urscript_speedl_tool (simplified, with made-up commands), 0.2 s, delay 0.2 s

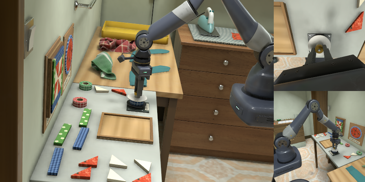R 78 665 1669, 1 100 0, -29 1 96, 27. Base. Camera 736, 4 37 93, 99 -11 0

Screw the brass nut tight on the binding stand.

speedl(in_tool([0.000, 0.000, 0.000, 0.00, 0.00, 0.00]), a=5)
rq_move(149)
set_base([0.000, 0.000, 0.00])
